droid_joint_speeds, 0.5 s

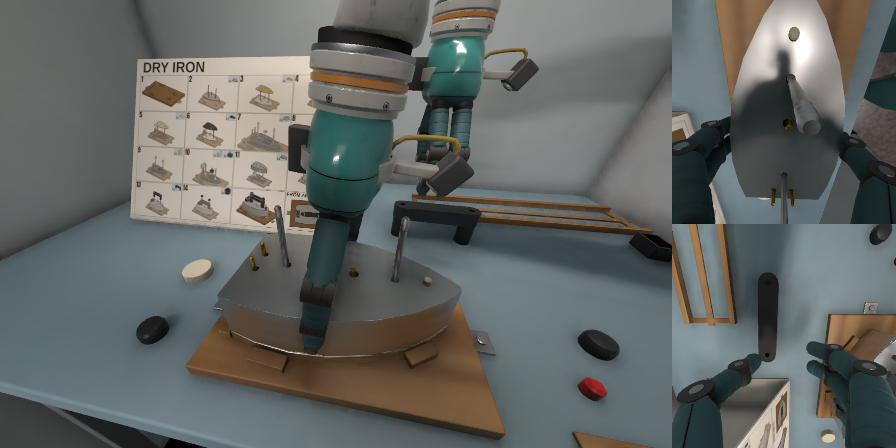R joints 112 60 -106 101 -74 66 72, 476 -180 118, 0 1 -100, -97 25 0, 49, tips 0 -33 145, 12 32 147, -12 33 147. L joints 107 25 -94 103 -87 76 -100, 356 -30 65, 3 12 -99, -95 31 1, 102, tips 0 62 146, 12 -57 147, -12 -58 147. Torso joints 472. Base. Head -8 32. Camera 196 -13 225, 84 -12 -53, -14 -99 0

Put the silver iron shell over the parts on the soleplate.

[0.00, 0.00, 0.00, 0.00, 0.00, 0.00, 0.00, 0.61, 0.000, 0.000, 0.000, 0.000, 0.000, 0.000, 0.000, 0.000, 0.000, 0.01, -0.06, -0.04, -0.03, -0.03, 0.03, 0.04, 0.31, 0.000, 0.000, 0.000, 0.000, 0.000, 0.000, 0.000, 0.000, 0.000, 0.000, 0.000, 0.000, 0.000, 0.00, 0.00]
